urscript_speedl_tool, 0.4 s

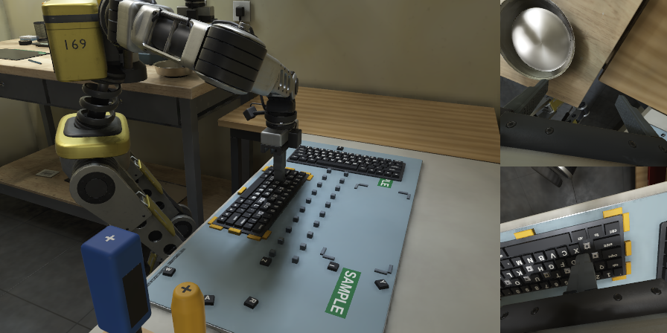R 66 422 848, 1 100 0, 43 0 91, 0. L -175 216 1403, 0 100 0, 98 0 -19, 110. Base. Camera 452, 0 43 90, 100 0 0

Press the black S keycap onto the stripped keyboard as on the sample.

speedl(in_tool([0.004, 0.021, -0.039, -0.01, 0.01, -0.10]), a=5) # right
rq_move(213) # right
speedl(in_tool([0.000, 0.000, 0.000, 0.00, 0.00, 0.00]), a=5) # left
rq_move(0) # left
set_base([0.000, 0.000, 0.000])
